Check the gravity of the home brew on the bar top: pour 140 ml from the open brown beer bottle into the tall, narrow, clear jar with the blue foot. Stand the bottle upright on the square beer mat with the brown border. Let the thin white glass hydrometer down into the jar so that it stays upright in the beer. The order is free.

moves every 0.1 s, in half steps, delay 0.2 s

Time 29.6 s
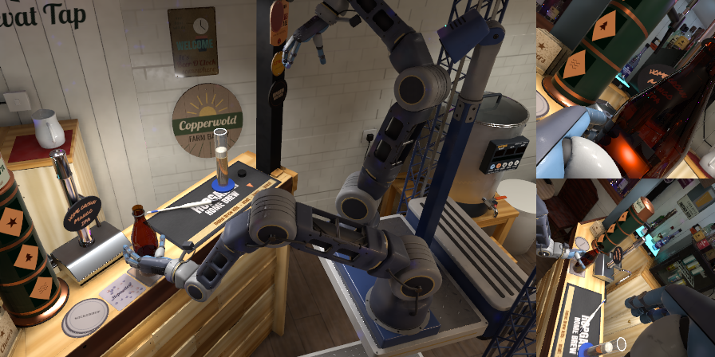C537 R527608521500600500404500473080t513490603i518589604m503590605r489590602e592604476 L418716457456498590590500544081t513511603i518411604m503410605r489410602e506653416

hold
hold
hold
hold
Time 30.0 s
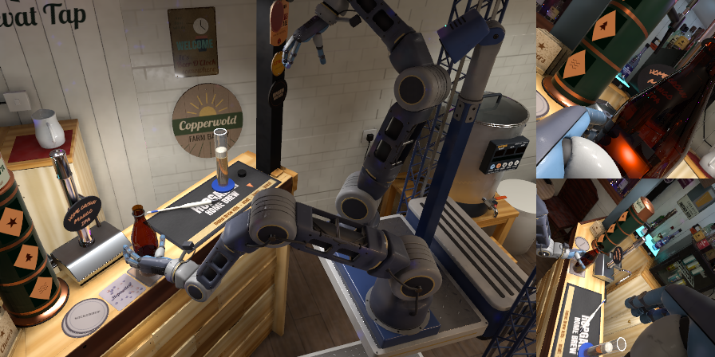C537 R527608521500600500404500473080t513490603i518589604m503590605r489590602e592604476 L418716457456498590590500544081t513511603i518411604m503410605r489410602e506653416

hold
hold
hold
hold
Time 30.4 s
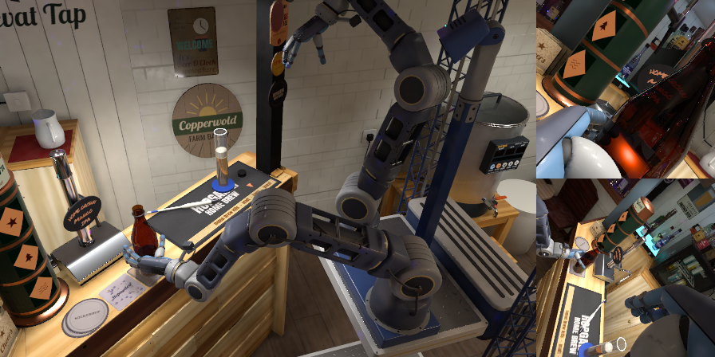C537 R527608521500600500404500473080t513490603i518589604m503590605r489590602e592604476 L418716457456498590590500544081t513511603i518411604m503410605r489410602e506653416

hold
hold
hold
hold
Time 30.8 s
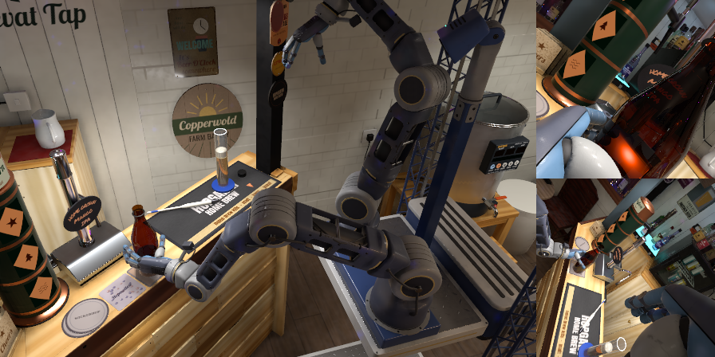C537 R527608521500600500404500473080t513490603i518589604m503590605r489590602e592604476 L418716457456498590590500544081t513511603i518411604m503410605r489410602e506653416

hold
hold
hold
hold
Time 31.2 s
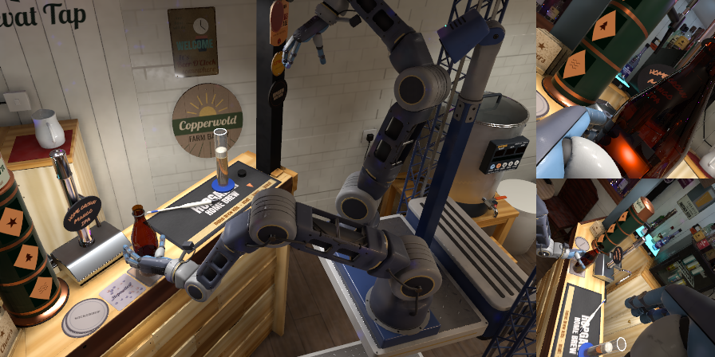C537 R527609521500600500404500473080t513490603i518589604m503590605r489590602e592604476 L418716457456498590590500544081t513511603i518411604m503410605r489410602e506653416

hold
hold
hold
hold
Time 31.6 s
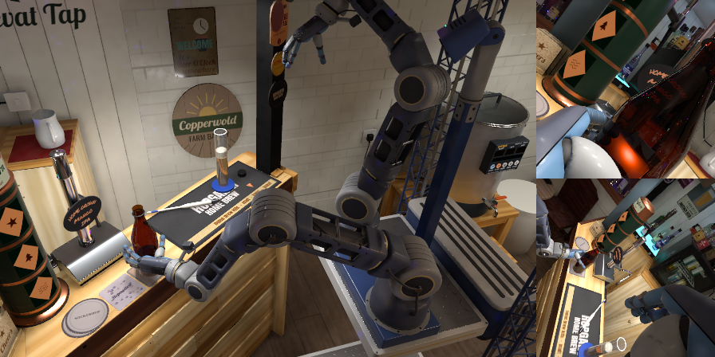C537 R527608521500600500404500473080t513490603i518589604m503590605r489590602e592604476 L418716457456498590590500544081t513511603i518411604m503410605r489410602e506653416

hold
hold
hold
hold
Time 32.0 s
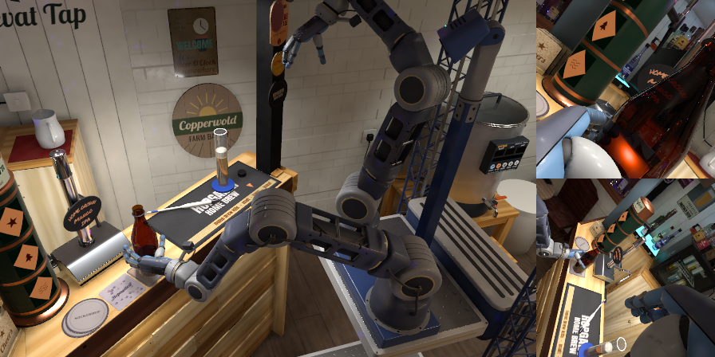C537 R527608521500600500404500473080t513490603i518589604m503590605r489590602e592604476 L418716457456498590590500544081t513511603i518411604m503410605r489410602e506653416

hold
hold
hold
hold
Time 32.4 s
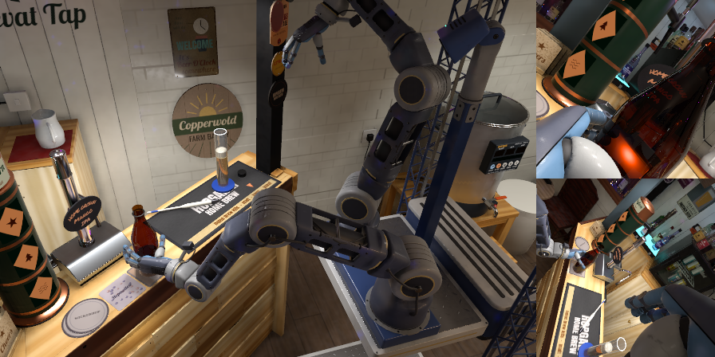C537 R527609521500600500404500473080t513490603i518589604m503590605r489590602e592604476 L418716457456498590590500544081t513511603i518411604m503410605r489410602e506653416

hold
hold
hold
hold
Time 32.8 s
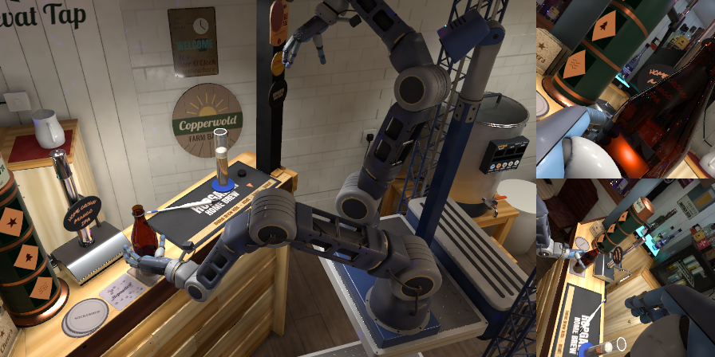C537 R527608521500600500404500473080t513490603i518589604m503590605r489590602e592604476 L418716457456498590590500544081t513511603i518411604m503410605r489410602e506653416

hold
hold
hold
hold
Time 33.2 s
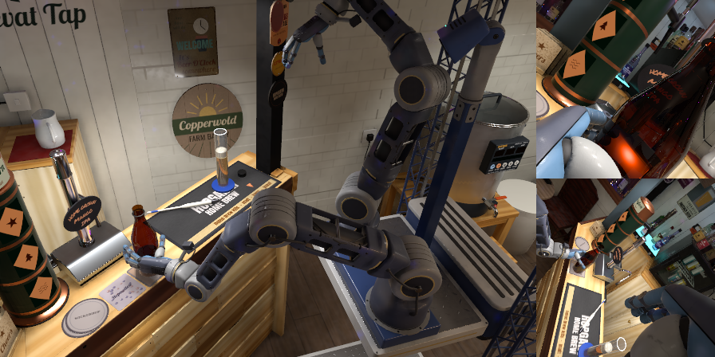C537 R527608521500600500404500473080t513490603i518589604m503590605r489590602e592604476 L418716457456498590590500544081t513511603i518411604m503410605r489410602e506653416

hold
hold
hold
hold
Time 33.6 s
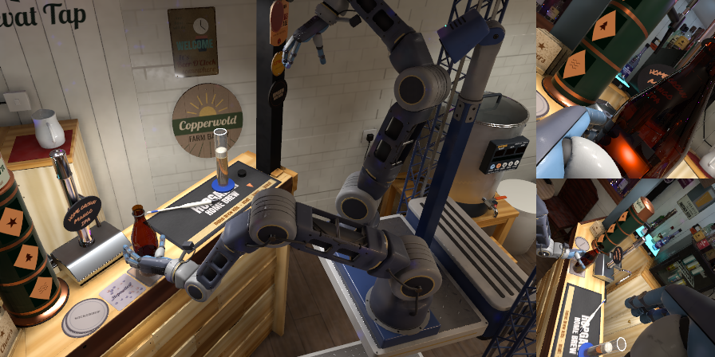C537 R527608521500600500404500473080t513490603i518589604m503590605r489590602e592604476 L418716457456498590590500544081t513511603i518411604m503410605r489410602e506653416

hold
hold
hold
hold
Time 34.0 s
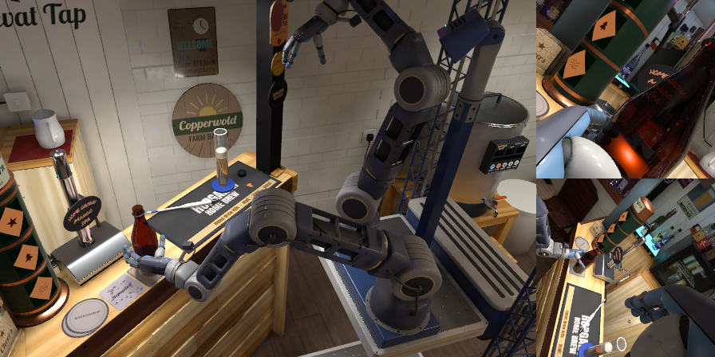C537 R527608521500600500404500473080t513490603i518589604m503590605r489590602e592604476 L418716457456498590590500544081t513511603i518411604m503410605r489410602e506653416

hold
hold
hold
hold
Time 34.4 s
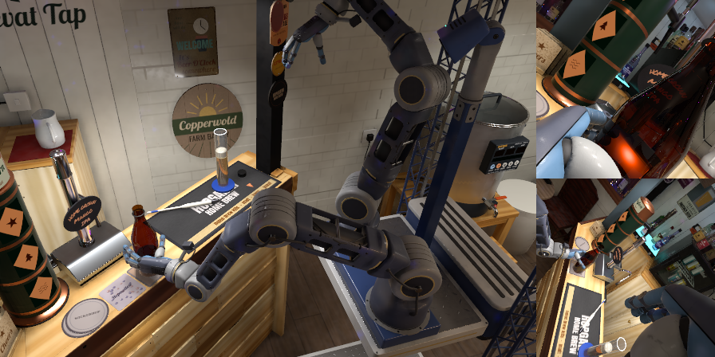C537 R527608521500600500404500473080t513490603i518589604m503590605r489590602e592604476 L418716457456498590590500544081t513511603i518411604m503410605r489410602e506653416

hold
hold
hold
hold
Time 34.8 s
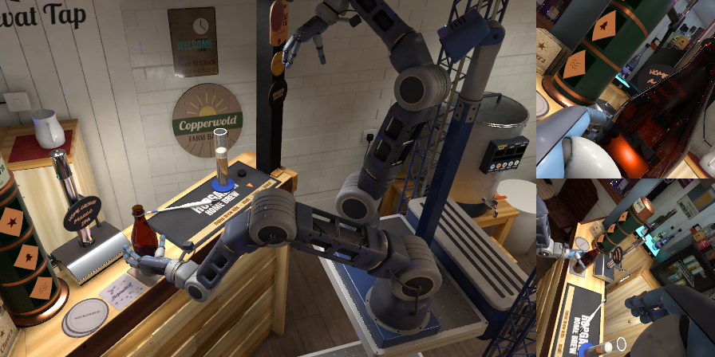C537 R527608521500600500404500473080t513490603i518589604m503590605r489590602e592604476 L418716457456498590590500544081t513511603i518411604m503410605r489410602e506653416

hold
hold
hold
hold
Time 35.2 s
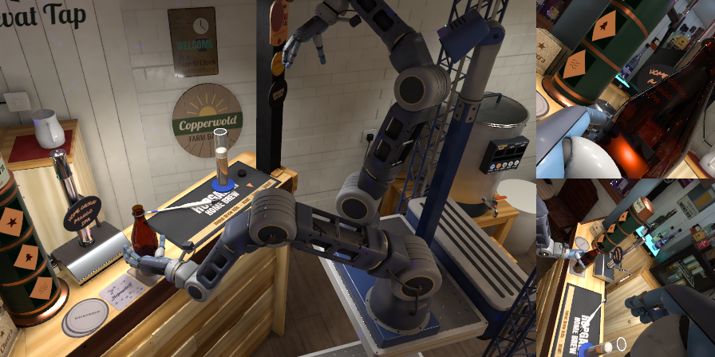C537 R527609521500600500404500473080t513490603i518589604m503590605r489590602e592604476 L418716457456498590590500544081t513511603i518411604m503410605r489410602e506653416

hold
hold
hold
hold
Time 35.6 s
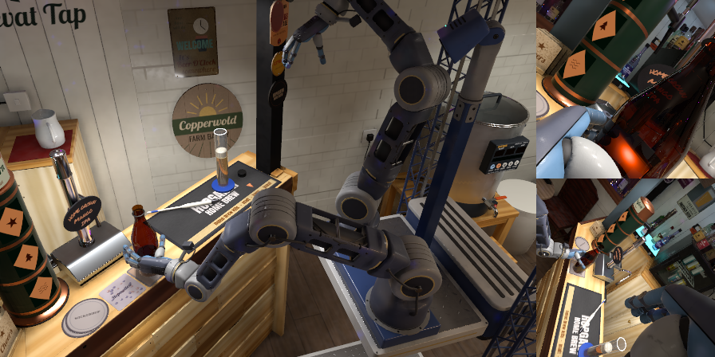C537 R527608521500600500404500473080t513490603i518589604m503590605r489590602e592604476 L418716457456498590590500544081t513511603i518411604m503410605r489410602e506653416

hold
hold
hold
hold
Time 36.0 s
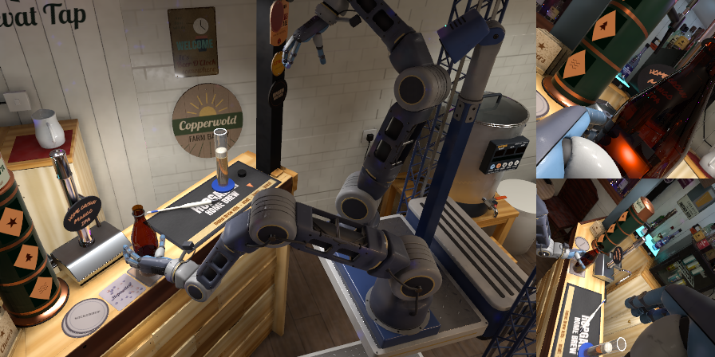C537 R527608521500600500404500473080t513490603i518589604m503590605r489590602e592604476 L418716457456498590590500544081t513511603i518411604m503410605r489410602e506653416

hold
hold
hold
hold
